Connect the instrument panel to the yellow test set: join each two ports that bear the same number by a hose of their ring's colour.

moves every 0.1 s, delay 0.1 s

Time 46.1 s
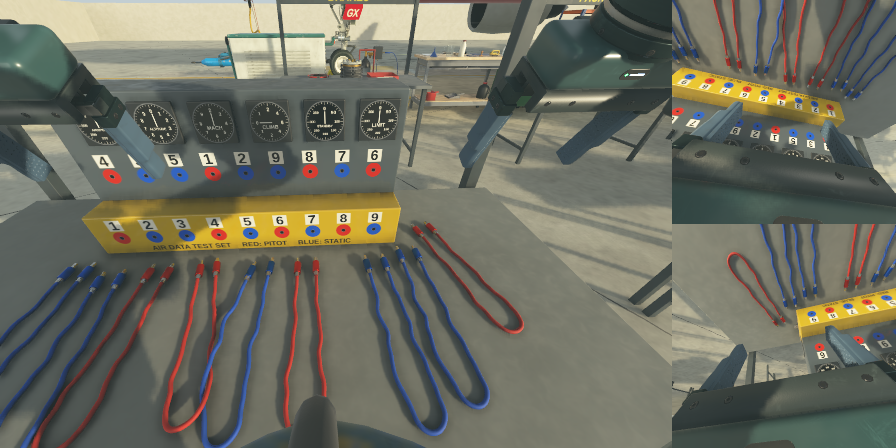C539 R557531317499591542400500498110e621512266 L439531314499591542400500497110e378515264 E499539

hold
hold
hold
hold
R491512505500500500491 L506513505500500500492
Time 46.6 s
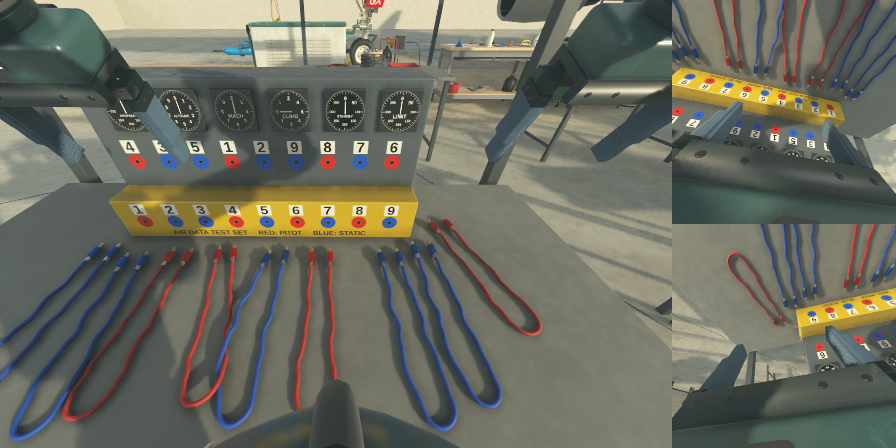C540 R559531315500591542400500500110e622511263 L442531315500591542400500500110e380515268 E500540

R482525511500500500478 L512526511500500500480
R475536516 L517537517
R472539517500500500479 L520541519500500499478
R470540517 L521544519
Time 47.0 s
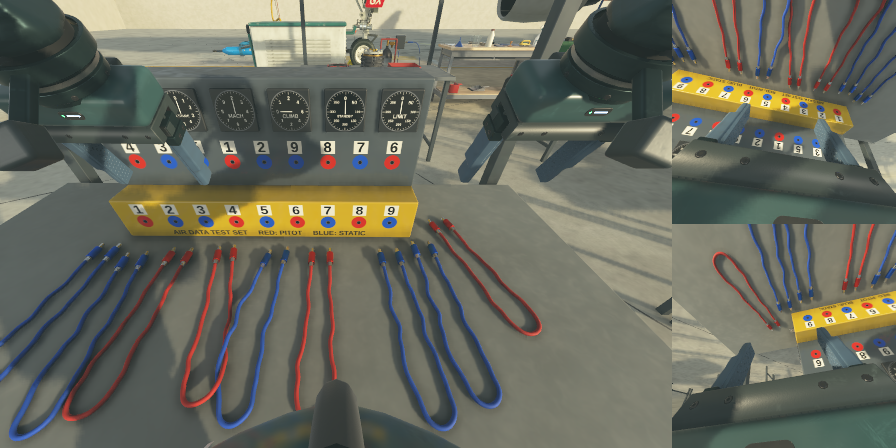C540 R550544321500591542400500500079e617512271 L448544321500591542400500500081e382518273 E500540

R470541518500500500483e481502527 L521545519501501500484e510510519
R470541518e479503527 L521544519
R470541518500501501483e477506528 L521543518501500499485
R470541518e475510529 L521544519
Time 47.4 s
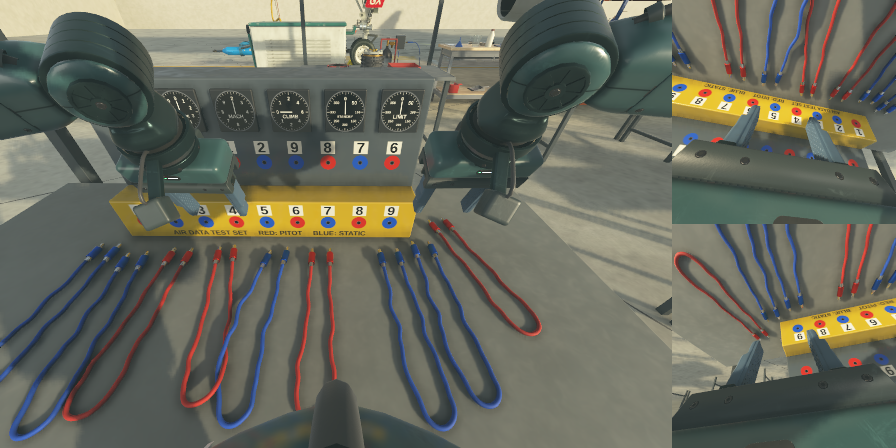C540 R537561328501591542400500501053e608514283 L457563329500590543400500500056e387523282 E500540

R470541519500500500484e473510528 L521544520500500499486
R471540518501500500500 L521544519
R472539517501500500489 L520544518501501500489
R476533515 L518544518
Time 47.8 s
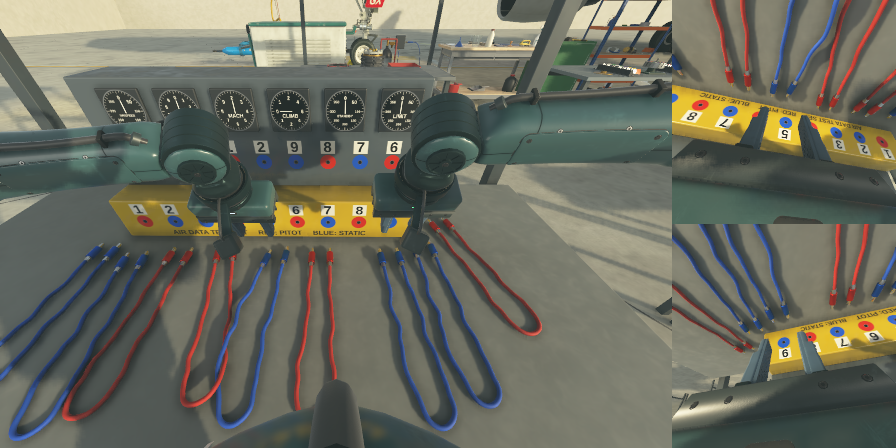C540 R525578336501591542400501501030e597519295 L465582338501590543400501500034e394530291 E500540

R481524512 L515543517e516519515
R490513506 L511537513500500499500e511515510
L506528508
L502516504
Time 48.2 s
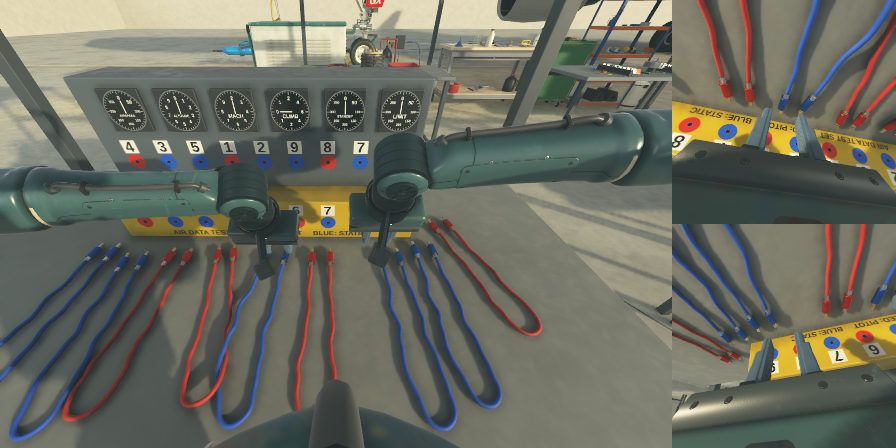C540 R519585339501591542400500501030e591522298 L470596343501590543400501500034e399536295 E500540

hold
hold
hold
hold
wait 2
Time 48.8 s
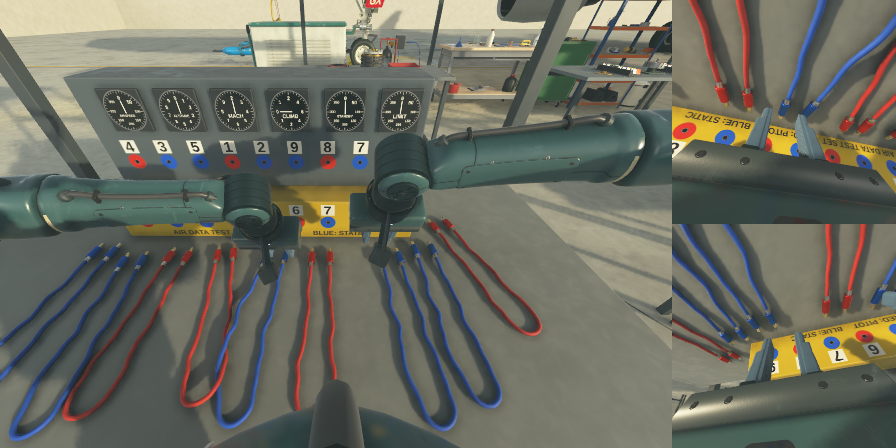C540 R520585339501591543400500501030e591522298 L470599344501590543400501501034e400538296 E500540

hold
L499509506
L499519512
L499524513500499501500
L499521511
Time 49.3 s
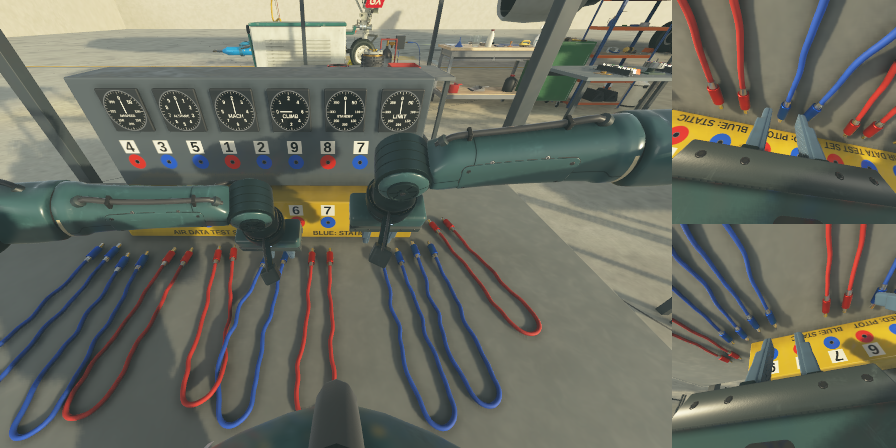C540 R520585339501591543400500501030e592522298 L470605348501590543400501500034e401541297 E500540

R500500500 L494514507
L487508504500499500500
L482503501500498500500
L481501500500498500500
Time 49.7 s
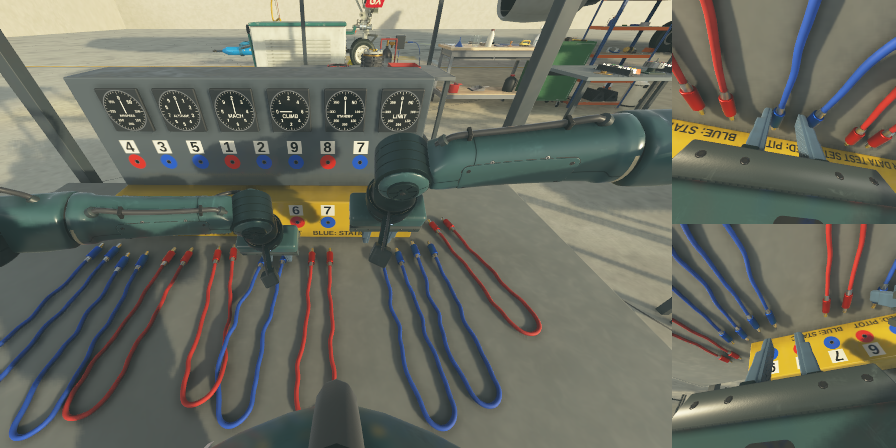C540 R520585339501590543400500501030e592522298 L465609350499590543400500498034e399544295 E500540

L480500500500497500500e487495491
R498501500 L481499499
R488504501 L487491496500498500500
R477507503500499500500 L493482492
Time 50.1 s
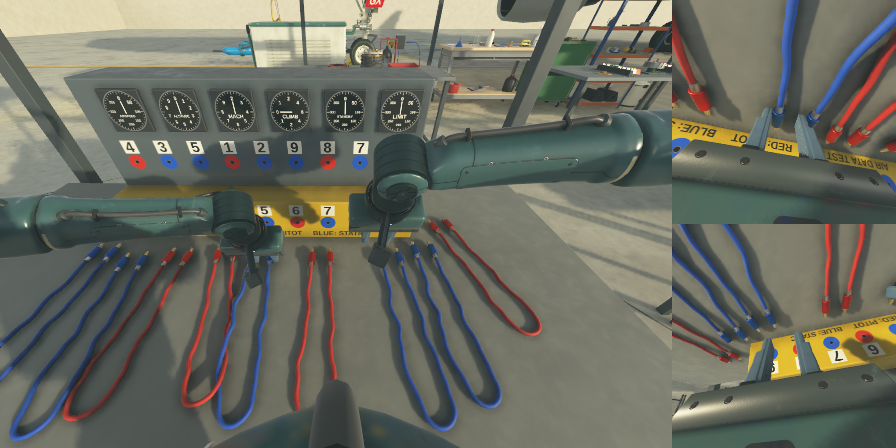C540 R518586339501591542400500501030e590523299 L458608349498590543400500495034e394542292 E500540

R467511504 L493473489
R462514505500498501500 L489468486500500500500
R463519505e466508512 L483463486
R468522506500498500500 L480463487
